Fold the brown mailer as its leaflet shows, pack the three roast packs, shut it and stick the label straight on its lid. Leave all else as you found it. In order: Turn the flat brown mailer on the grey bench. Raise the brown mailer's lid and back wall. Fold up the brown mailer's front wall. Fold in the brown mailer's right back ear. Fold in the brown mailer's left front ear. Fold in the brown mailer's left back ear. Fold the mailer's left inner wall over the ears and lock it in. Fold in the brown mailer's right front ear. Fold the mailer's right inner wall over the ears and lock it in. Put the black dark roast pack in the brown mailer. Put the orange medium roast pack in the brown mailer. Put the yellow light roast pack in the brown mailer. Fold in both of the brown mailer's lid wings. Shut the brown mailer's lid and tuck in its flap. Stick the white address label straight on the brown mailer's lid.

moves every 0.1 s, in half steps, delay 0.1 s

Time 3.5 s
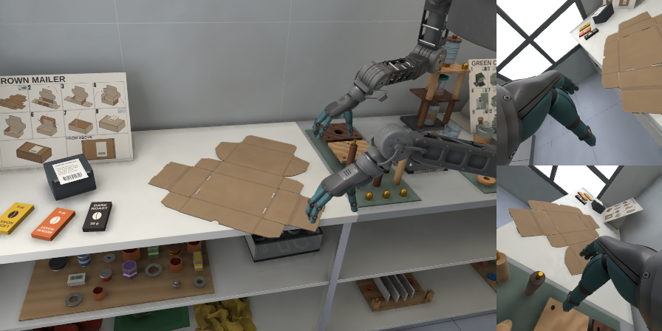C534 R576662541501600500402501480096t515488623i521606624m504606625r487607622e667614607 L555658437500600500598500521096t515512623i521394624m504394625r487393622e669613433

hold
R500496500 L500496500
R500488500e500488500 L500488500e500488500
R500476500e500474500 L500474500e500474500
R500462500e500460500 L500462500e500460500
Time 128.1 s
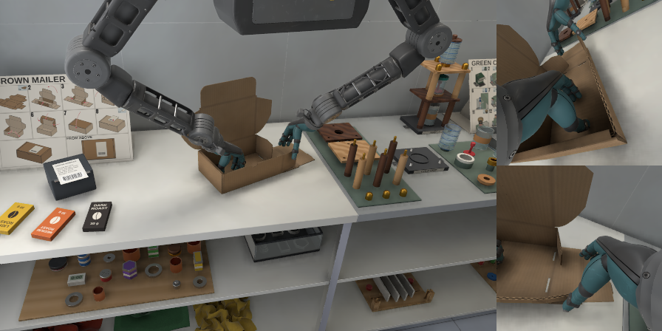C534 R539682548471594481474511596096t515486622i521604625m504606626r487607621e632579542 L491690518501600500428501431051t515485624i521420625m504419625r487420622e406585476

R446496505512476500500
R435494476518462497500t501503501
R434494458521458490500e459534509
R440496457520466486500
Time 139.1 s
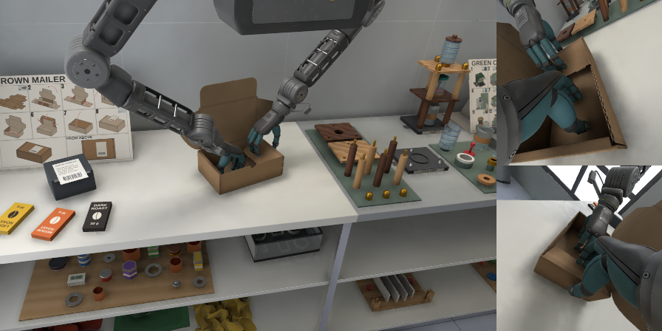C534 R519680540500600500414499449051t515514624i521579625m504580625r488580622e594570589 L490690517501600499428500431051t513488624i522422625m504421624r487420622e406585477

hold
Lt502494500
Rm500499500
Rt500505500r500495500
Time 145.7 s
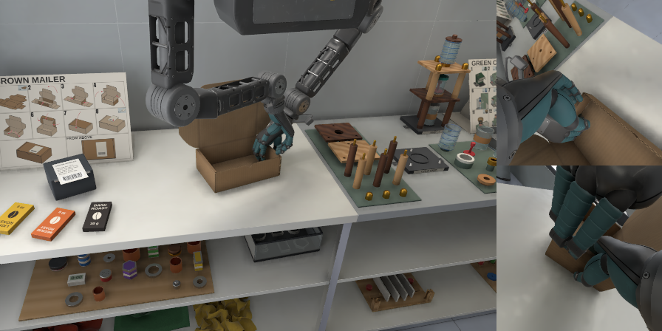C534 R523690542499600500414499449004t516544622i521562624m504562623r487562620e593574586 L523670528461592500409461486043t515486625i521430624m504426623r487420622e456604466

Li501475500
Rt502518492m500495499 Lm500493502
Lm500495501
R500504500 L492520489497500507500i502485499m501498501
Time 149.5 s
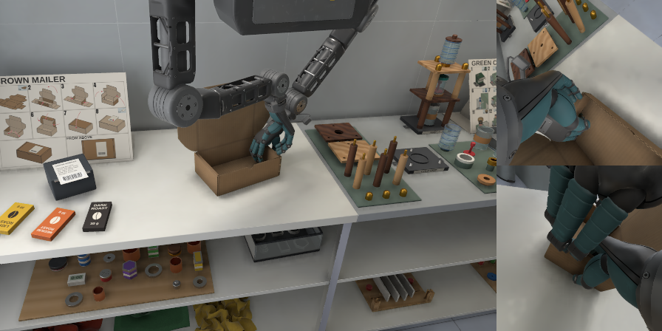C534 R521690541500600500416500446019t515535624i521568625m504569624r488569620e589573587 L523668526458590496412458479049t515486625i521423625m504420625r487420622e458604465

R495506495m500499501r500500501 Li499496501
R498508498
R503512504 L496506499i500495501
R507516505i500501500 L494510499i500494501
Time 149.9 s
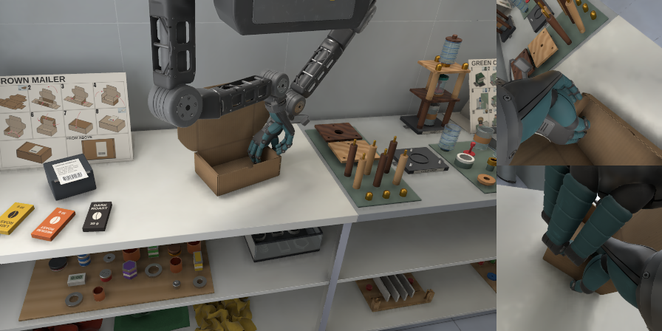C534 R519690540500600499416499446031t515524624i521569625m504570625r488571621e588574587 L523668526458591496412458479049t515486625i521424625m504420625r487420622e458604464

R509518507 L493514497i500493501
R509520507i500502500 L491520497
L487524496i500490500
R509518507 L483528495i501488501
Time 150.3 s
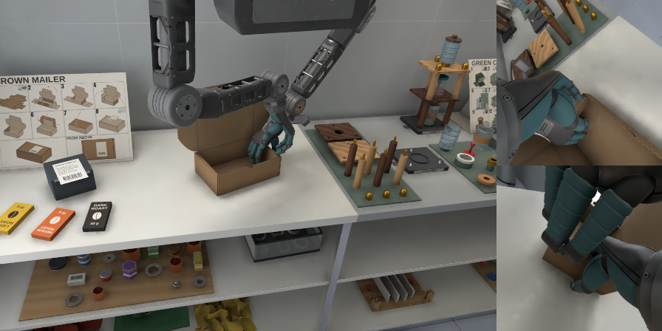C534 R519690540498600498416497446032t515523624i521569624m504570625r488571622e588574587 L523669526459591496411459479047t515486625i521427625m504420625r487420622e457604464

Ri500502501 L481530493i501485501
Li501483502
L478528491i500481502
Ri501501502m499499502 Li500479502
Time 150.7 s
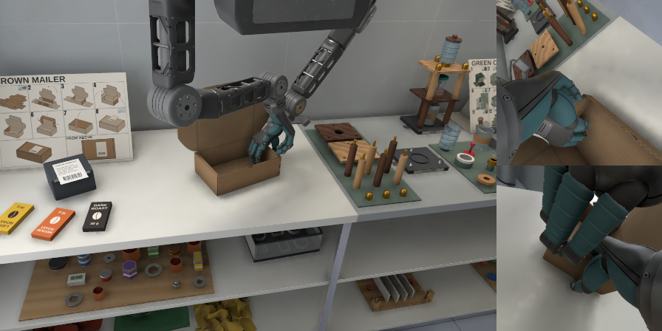C534 R519690540498600498416497446032t515523624i521570625m504571625r488571622e588574587 L524670527461592496410461479046t515486625i521429623m504420625r487420622e457604464

Li501477502
Li501476502
Ri500502501 Li501474502
Li501474502
Ri500503501 Li501473502
L480526491i501473501
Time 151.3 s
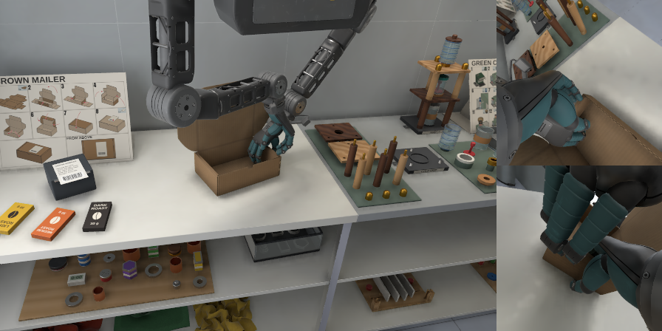C534 R519690540497600498416497446031t515523624i521569626m504570626r488571622e588574587 L523669527461592496410461479046t515486625i521428624m504420625r487420622e457604464

L485520494i501472500
L487512496i501472500
L491502497i501472500
Ri500504500m500501500 L498494498i501473499
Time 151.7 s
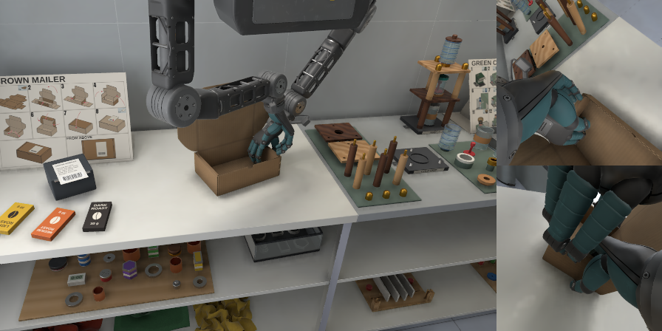C534 R519690540497600498416496446031t515523624i521569626m504570625r488571622e588574587 L523669526460592496411460479048t515486625i521425625m504420625r487420622e457604464

R507514505i500505500 L502484500
R505506503 L504476499
R500496500i500506501m500502501 L500480500i500501500
R498490498 Li499518501
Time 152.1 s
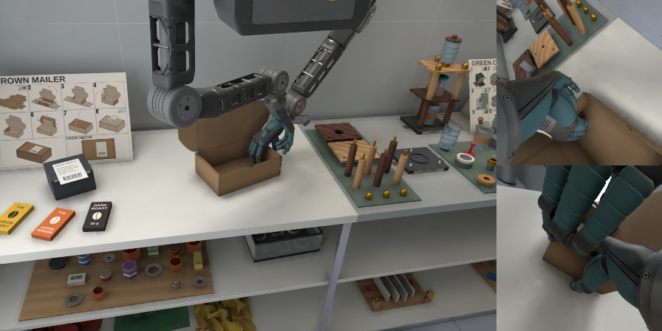C534 R520690540499600498416498446032t515523624i521570625m504571625r488571622e588574587 L522665526458591496412458480061t515486625i522399624m504420625r487420622e457604464

R498490498i500500501 Li499519501
R500494500i500497500m500499500 Li499512500
Li500505500
Ri500498499
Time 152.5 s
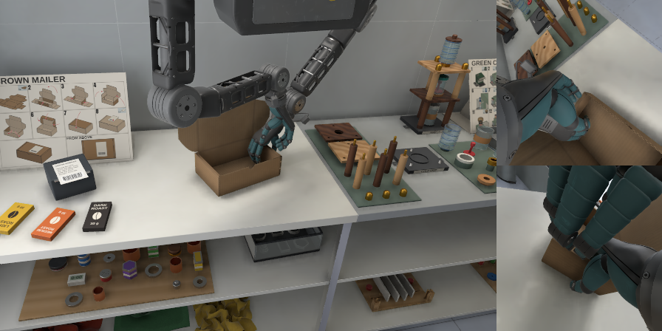C534 R519689540500600499416499446034t515523624i521573626m504571626r488571622e589573588 L522664526457590496412457480051t515486625i521419625m504420625r487420622e457604464

hold
Ri500499500
R500502500
R500504500
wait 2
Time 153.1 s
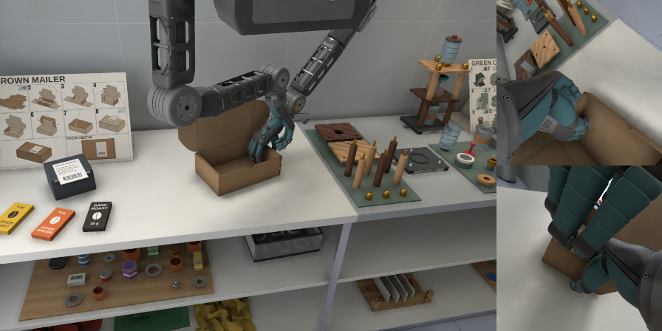C534 R519689540500600500416500446032t515523624i521570626m504570626r488571622e589573588 L522664526457590496412457480050t515486625i521420625m504420625r487420622e457604464

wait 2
Re512506490
hold
Re525514482
R498500500e529516479
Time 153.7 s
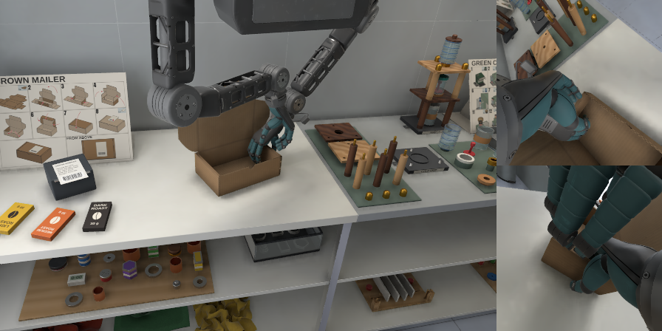C534 R520689540500600499416500446032t515523624i521570626m504570626r488571622e590574586 L522664526457590496412457480050t515486625i521420625m504420625r487420622e457603464

R500500498e532518474
Re530518475
Re534520470
Re536522463
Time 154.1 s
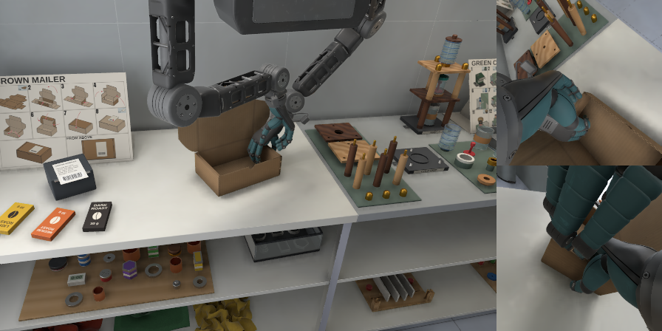C534 R519689540500600499416500446032t515523624i521570626m504570626r488571622e596577582 L522664526457590496412457480050t515486625i521420625m504420625r487420622e457603464

R500500500e537524457
Re536526451
Re532522452
hold
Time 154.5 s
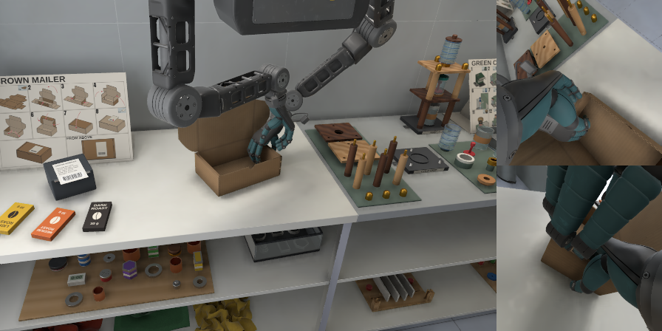C534 R519689540500600499416500446032t515523624i521570626m504570626r488571622e603582574 L522664526457590496412457480050t515486625i521420625m504420625r487420622e457604464

hold
hold
hold
hold
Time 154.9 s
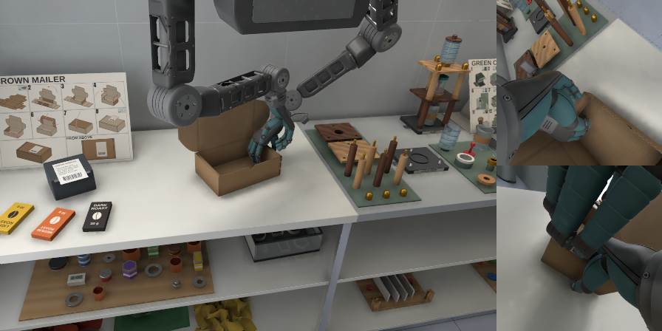C534 R520689540500600500416500446032t515523624i521570626m504570626r488571622e606584570 L522664526457590496412457480050t515486625i521420625m504420625r487420622e457603464

R502494502t500495500i500505500m500505500r499505500 L473494484503502495500t500511499i500489500m500489500r500489500
R505488503 L444488467509502492500
R502472502r500504500 L410484446512502490500i500492500m500492500
R500454500 L396480436516502487500
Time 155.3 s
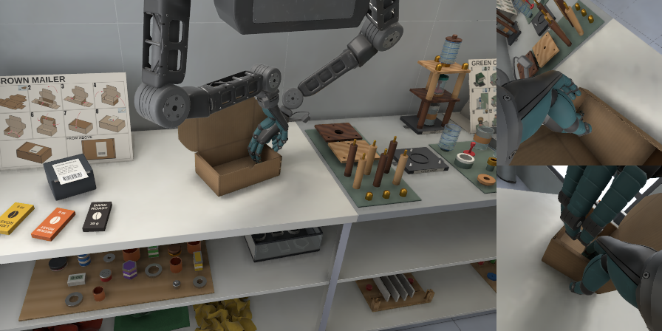C534 R520687541500600500416500446040t515519625i521574626m504575626r487575622e607583570 L515662522460592500410461479069t515495624i521411625m504411625r487410622e451602460

R502438500 L387480432518504485500
R501434496 L385484430518506485500
R506432497 L385494430518506485500
R511432502 L385502430518504487500
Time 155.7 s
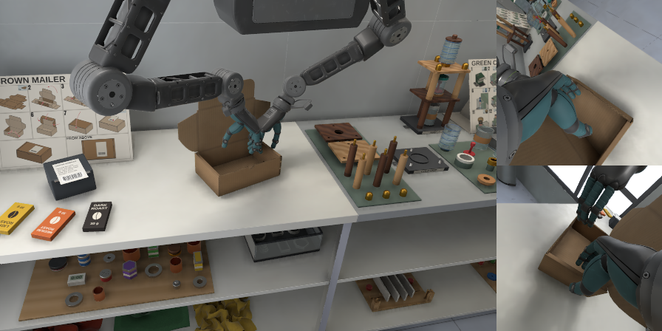C534 R520675540500600500416500446042t515519624i521575626m504575626r488576622e612579571 L493659509471595513406474478072t515497624i521410625m504410625r487409622e423587444

R516442510502494502500 L383508430514504487500
R523454514505488503500 L383510430512506488500
R528466520505480503500 L382512435510506488500
R532472523505478503500 L384512436506506489500
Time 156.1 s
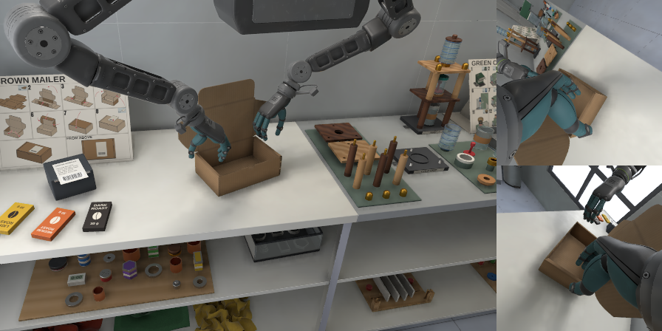C534 R524663542498600502419500441042t515519624i521575626m504575626r488576622e619573573 L470660496480595523403485479072t515497624i521410625m504410625r487409622e399560439

R533478527505476503500 L383512441502506489500
R535480529505476503500 L385510444498506490500
R530484523503480504500 L401510454496506490500
R526488520503484504500 L421508463495504493500
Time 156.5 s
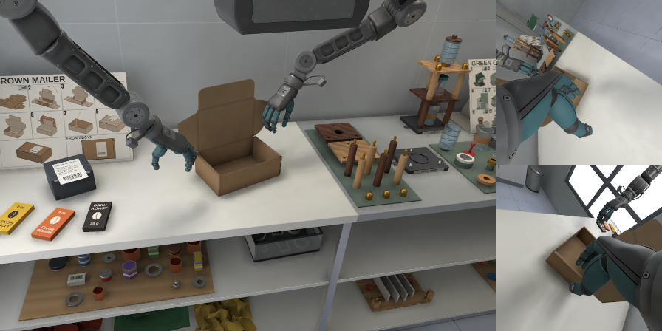C534 R531659548495600505430500429042t515519624i521575626m504575626r488576622e622565577 L447662484488596525402492483072t515497624i521410625m504410625r487409622e388539445

R523490516502486502500 L432506469493502495500
R523488518502484502500 L423506462491504495500
R529484526505480503500 L403510453487504494500
R531484525505480503500 L386510446485506494500
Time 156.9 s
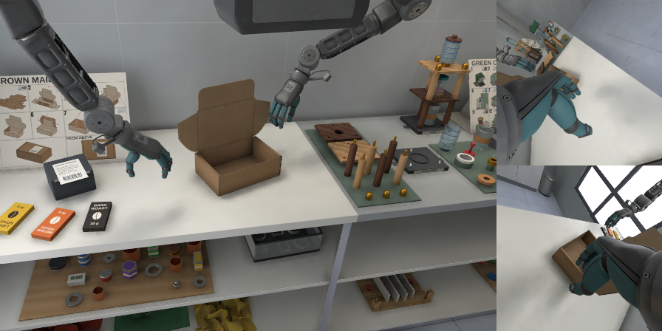C534 R535656552492600506438500421042t515519624i521575626m504575626r488576622e625560577 L431664476493598520401496486072t515497624i521410625m504410625r487409622e384532449

R528486522505484503500 L383510445483504493500
R518492513502490502500 L384516447483504493500
R508496509 L388528450483504493500
R501498504500498500500 L414542460483504497500
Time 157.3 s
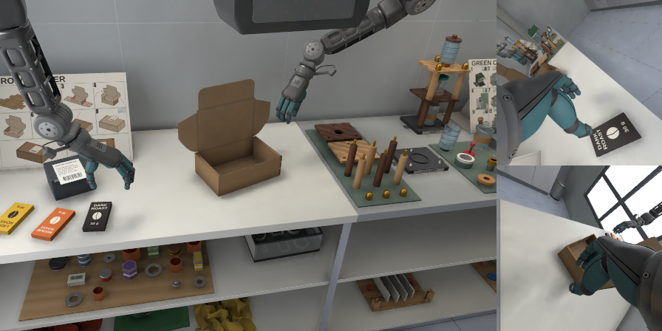C534 R540654555490599508447501415042t515519624i521575626m504575626r488576622e629555577 L407667465499600509401500489072t515497624i521410625m504410625r487409622e384530451

L456558481486502500500
L491554495490500502500
L502532502
L500508500
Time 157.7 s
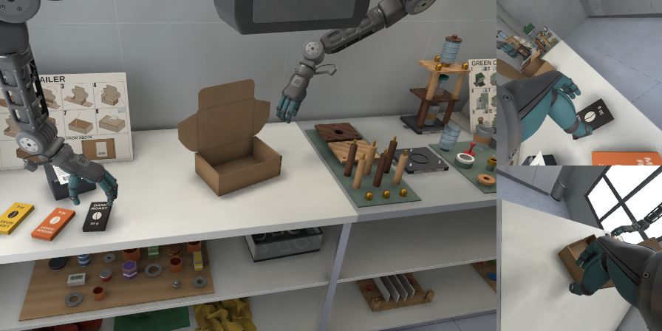C534 R540653556490599508447501415042t515519624i521575626m504575626r488576622e629555577 L399677461500600500400500490072t515497624i521410625m504410625r487409622e387542448

hold
hold
L502520502t500502500i500498500m500498500r500498500
L502542502
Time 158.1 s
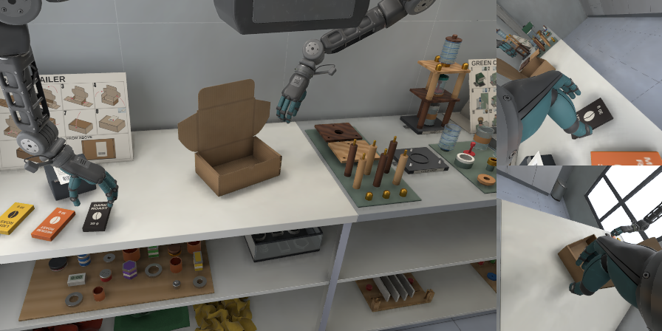C534 R540654556490599508447501415042t515519624i521575626m504575626r488576622e629555577 L399677461499600500400499490072t515497624i521410625m504410625r487409622e387542448

L505554503i500499500e517556503
L504550501
L498536502
L500524498
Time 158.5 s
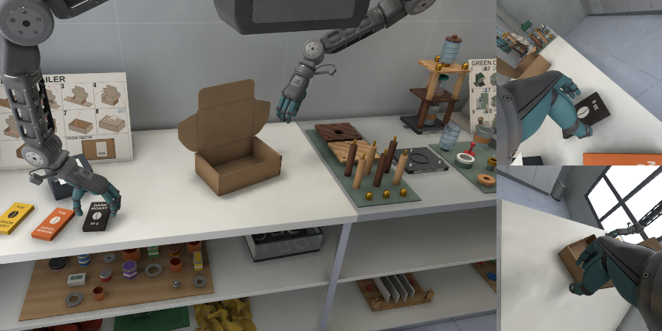C534 R540654556490599508447501415042t515519624i521575626m504575626r488576622e629555577 L399687461500600500400500490075t515498624i521408625m504408625r487408622e390552448

hold
L500504500
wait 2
Lt500493500i500505500m500505500r500504500
hold
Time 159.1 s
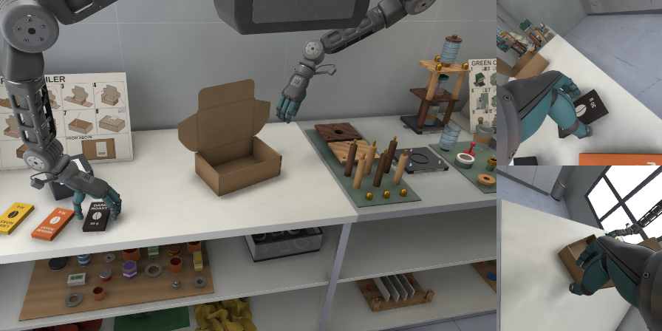C534 R540654556490599508447501415042t515519624i521575626m504575626r488576622e629555577 L399689461499600500400499490075t515498624i521408625m504408625r487408622e391555449

Lt500493500i500505500m500505500r500504500
Lt500494500i500505500m500505500r500504500
Lt500494500i500505500m500505500r500504500
Li500505500m500505500r500505500
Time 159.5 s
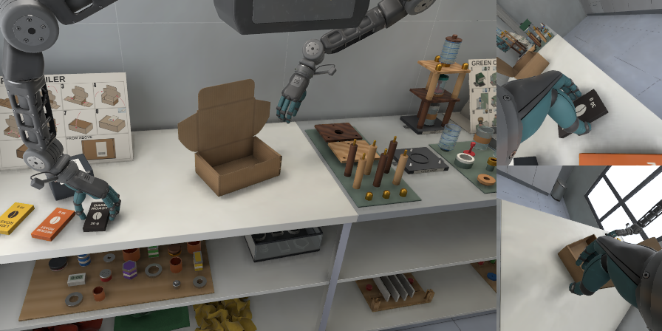C534 R540654556489599508447501415042t515519624i521575626m504575626r488576622e629555577 L399689461499600500400499490061t515490624i521415625m504414625r487413622e391555449

Lt500496500i500505500m500505500r500505500
Lt500500501i500501500m500501500r500507500
Lt501495500i500502500
Lt501489500i500503500m500501500
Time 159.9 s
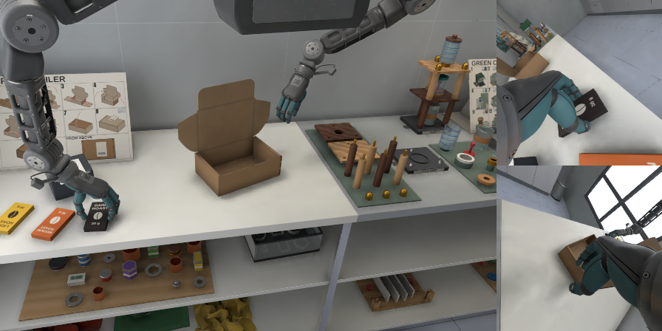C534 R540654556490599508447501415042t515519624i521575626m504575626r488576622e629555577 L399689461499600500400499490055t515489624i521418625m504419625r487419622e391555449

Lt501486499i500505500m500503500r500501499
Lt500488499
L500494500t499488498i500507499m500504499
L500484500
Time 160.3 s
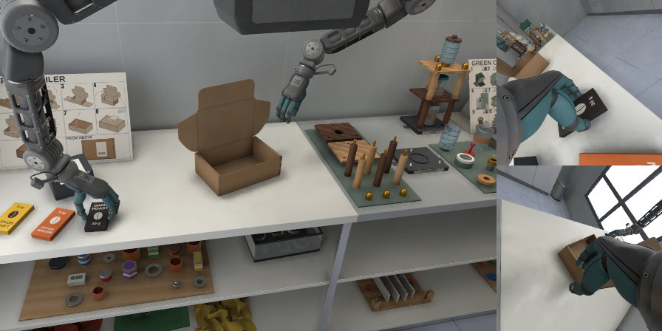C534 R540654556489599508447501415042t515519624i521575626m504575626r488576622e629555577 L399689461499600500400499490053t516486625i521418626m504418626r487420621e391555449

L500464500502500500500
L500440498508500499500
L513424506512498496500
L538416520515496495500
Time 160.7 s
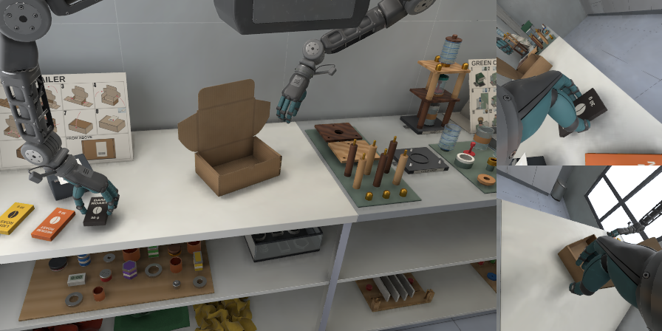C534 R540654556489599508447501415042t515519624i521575626m504575626r488576622e629555577 L400682461500600502400500490052t515486624i521419625m504419625r487420621e389548448

L571430539519492495500
L598454551521488494500
L611476556519484493500
L615484560517484493500
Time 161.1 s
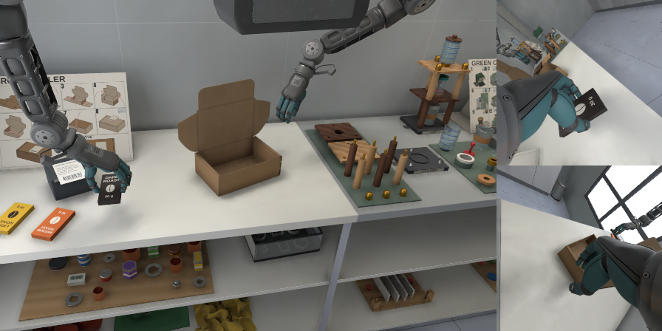C534 R540654556489599508447501415042t515519624i521575626m504575626r488576622e629555577 L412668468502599514401504485052t515486624i521419625m504419625r487420621e385534449

R500500500 L614484560515484493500
L614484562513486492500
L614484562509486492500
L616482564503486495500
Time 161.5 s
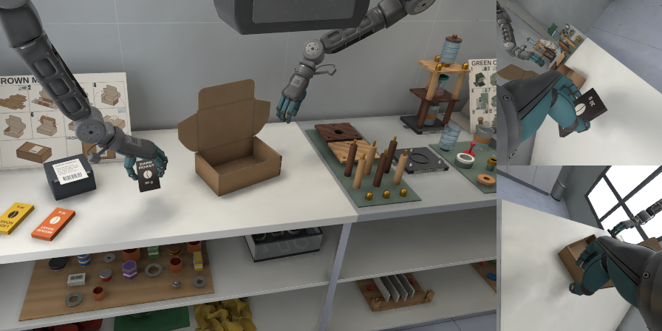C534 R540654556490599508447501415042t515519624i521575626m504575626r488576622e629555577 L435665481504597525404511475052t515486624i521419625m504419625r487420621e386536448

L614482564499486496500
L611486569495484497500
L608492575491484497500
L607496581486484498500
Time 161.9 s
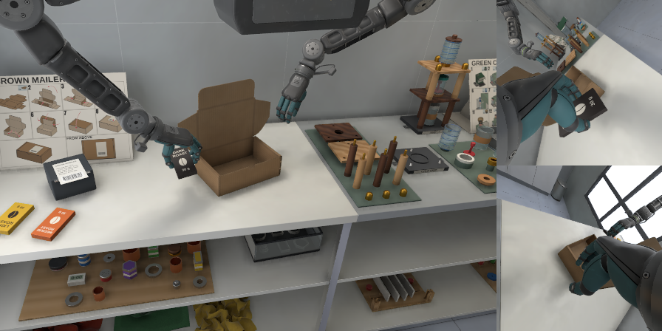C534 R540654556490599508447501415042t515519624i521575626m504575626r488576622e629555577 L458662494504597525407513465052t515486624i521419625m504419625r487420621e389546445

L604500588484486501500
L602502586482486501500e545606537
L602502586480486501500e561610538
L600504587480484501500e572610545
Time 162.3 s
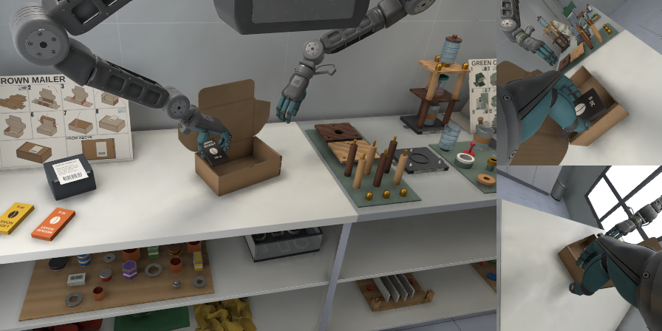C534 R540654556490599508447501415042t515519624i521575626m504575626r488576622e629555577 L480662510502599515412509454052t515486624i521419625m504419625r487420621e396566451

L584516575482486503500e571594547
L552536546486492502500e555568539
L521540519490496502500
L503524506
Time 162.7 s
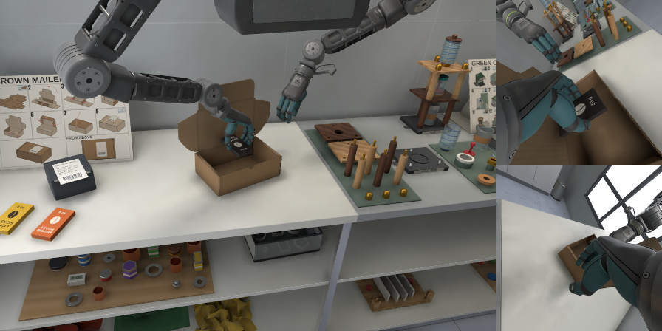C534 R540654556490599508447501415042t515519624i521575626m504575626r488576622e629555577 L497665524500600502416501446052t515486624i521419625m504419625r487420621e410585460

hold
L500500500
hold
L500512500
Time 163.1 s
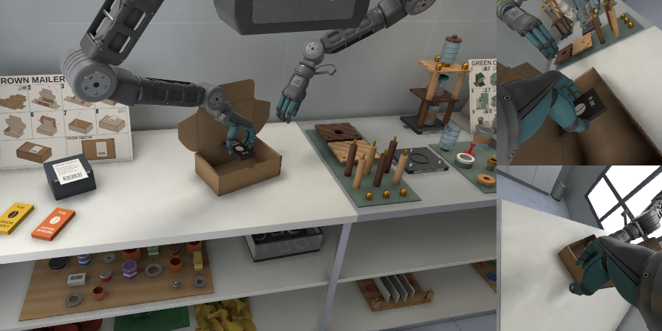C534 R540654556489599508447501415042t515519624i521575626m504575626r488576622e629555577 L497669525500600500416500445052t515486624i521419625m504419625r487420621e411586461

L500534500
L500562500
L498582500
L498580500
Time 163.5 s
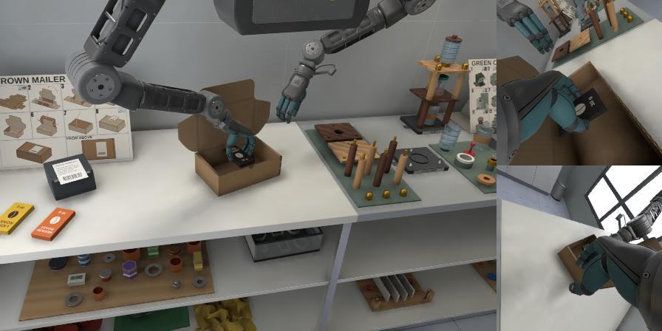C534 R540654556490599508447501415042t515519624i521575626m504575626r488576622e629555577 L497677525500600500416500445052t515486624i521419625m504419625r487420621e413588462

L500558500
L500534500
L500518500
L500510498
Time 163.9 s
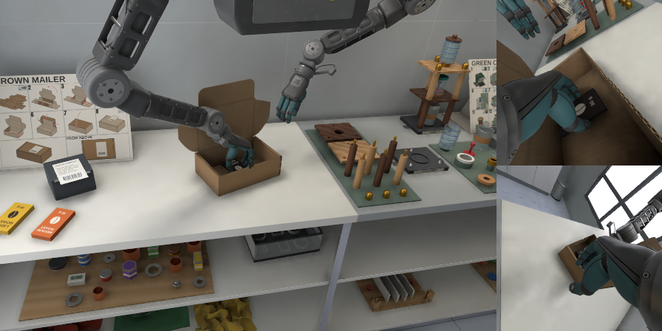C534 R540654556490599508447501415042t515519624i521575626m504575626r488576622e629555577 L497688525500600500416500445052t515486624i521419625m504419625r487420621e417592465

L500504500
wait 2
Lt500494500i500503500m500502500r500501500
Lt500499500i500500501m500500501r500500501
Lt500502500i500498500m500498500r500498500
Lt500504500i500496500m500496500r500496500
Lt500511500i500490499m500489499r500491500
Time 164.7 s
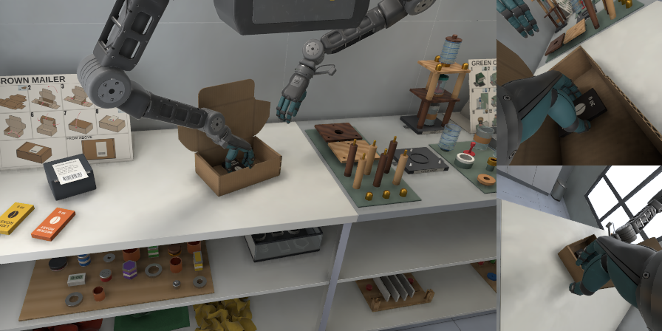C534 R540654556490599508447501415042t515519624i521575626m504575626r488576622e629555577 L497689525500600500416500445056t515488624i521417625m504417626r487418621e418592465

Li500491500m500491500r500490500
L500500500
Lt500502500i500499500
L500490500
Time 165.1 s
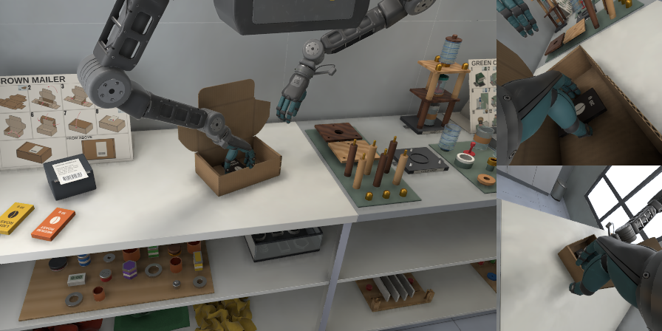C534 R540654556489599508447501415042t515519624i521575626m504575626r488576622e629555577 L497689525500600500416500445076t515499624i521408625m504408625r487408621e418592465

L500474500
L498442498502500498500
L495404495505500493500
L479392481508500487500
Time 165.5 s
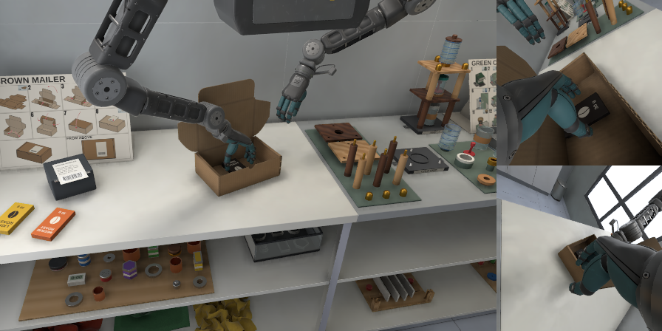C534 R540654556490599508447501415042t515519624i521575626m504575626r488576622e629555577 L497681525501600501416501445075t515499624i521408625m504408625r487408621e416590464

L454414457513500480500
L430444435514498475500
L415468419516494473500
L408480414515490471500
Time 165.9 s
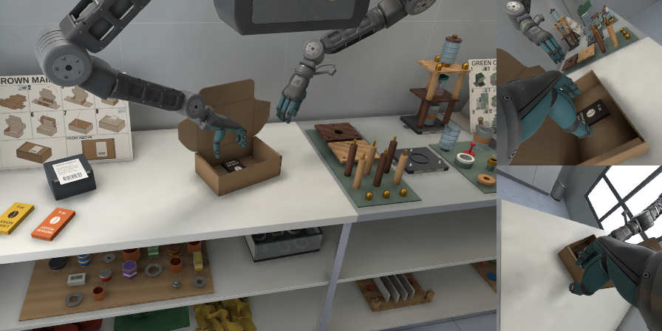C534 R540654556489599507447501415042t515519624i521575626m504575626r488576622e629555577 L487665516515598510418518445075t515499624i521408625m504408625r487408621e401575455

L404486413513486471500
L399488420511484472500
L394494425510484472500
L389500433506480473500
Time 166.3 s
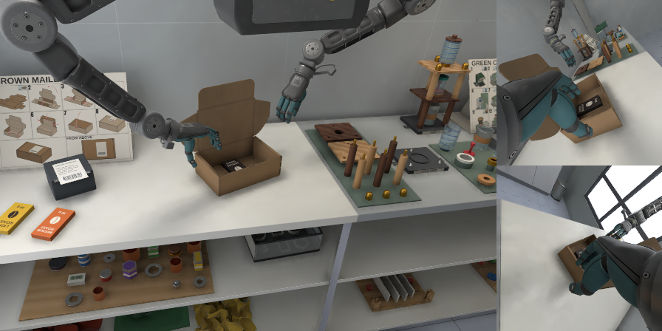C534 R540654556489599507447501415042t515519624i521575626m504575626r488576622e629555577 L469661500532592521429538441075t515499624i521408625m504408625r487408621e391556450

L387504442500474474500
L384508447494466477500
L384508450488462480500
L386508450481456483500
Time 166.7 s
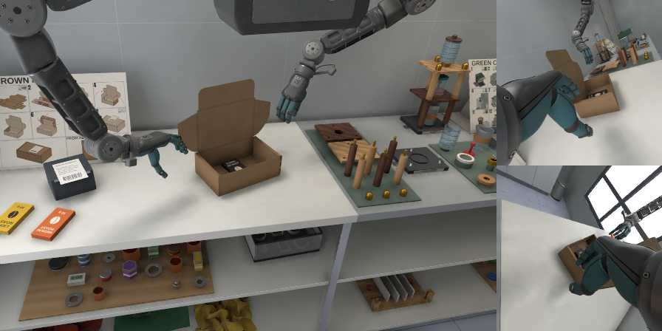C534 R540654556489599508447501415042t515519624i521575626m504575626r488576622e629555577 L446662489543586528450549428075t515499624i521408625m504408625r487408621e388549449

L388508452475450486500
L388508452468444489500
L389508454464438492500
L391508455459430495500
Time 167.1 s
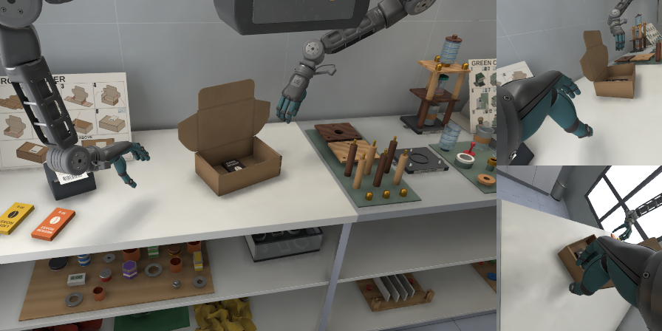C534 R540654556489599507447501415042t515519624i521575626m504575626r488576622e629555577 L424663479542587527485536408075t515499624i521408625m504408625r487408621e388545447

L391508455457424499500
L393506455456418503500
L393506455457412507500
L397506454459410509500
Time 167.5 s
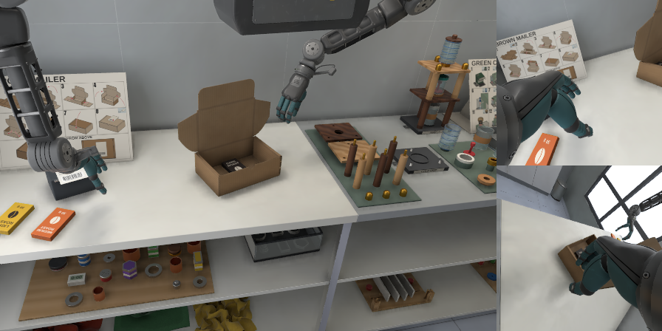C534 R540654556489599508447501415042t515519624i521575626m504575626r488576622e629555577 L401665470529593520537508407075t515499624i521408625m504408625r487408621e386537447

L400506458462412513500
L404510459466412516500
L407520463470412517500
L426536468476422516500
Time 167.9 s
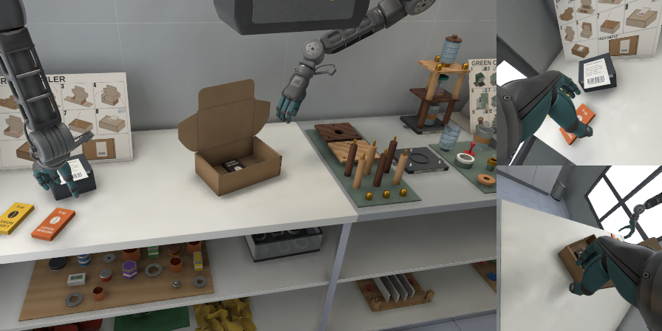C534 R540654556489599508447501415042t515519624i521575626m504575626r488576622e629555577 L379666461511599509585495447075t515499624i521408625m504408625r487408621e385530448

L461554482482448515500
L491558495488472512500
L504538501
L503514504499498504500
